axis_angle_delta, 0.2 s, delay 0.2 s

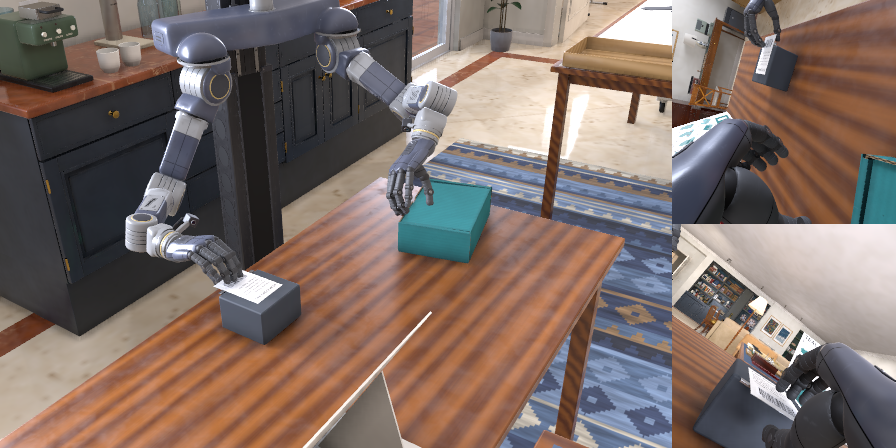R 561 -450 836, 73 24 -65, 62 20 76, 35, tips 15 22 125, 21 72 125, 4 72 125, -13 73 122, -28 74 109. L 663 -43 908, 42 -4 -91, 13 99 2, 65, tips 15 -7 125, 21 -87 125, 4 -87 125, -13 -87 122, -28 -89 109. Base. Camera 1637 -996 1596, -70 53 -48, 62 79 -3

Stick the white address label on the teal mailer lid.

right position: 0.0 0.0 0.0; gripper: 1.9; thumb: 0.0 0.9 0.0; index: 0.0 -0.7 0.0; middle: 0.0 -0.9 0.0; ring: 0.0 -0.9 0.0; little: 0.0 -1.0 0.0
left position: 0.0 0.0 0.0; gripper: 6.5; thumb: 0.0 0.0 0.0; index: 0.0 0.0 0.0; middle: 0.0 0.0 0.1; ring: 0.0 0.0 0.0; little: 0.0 0.0 0.0
base: 0.0 0.0 0.0
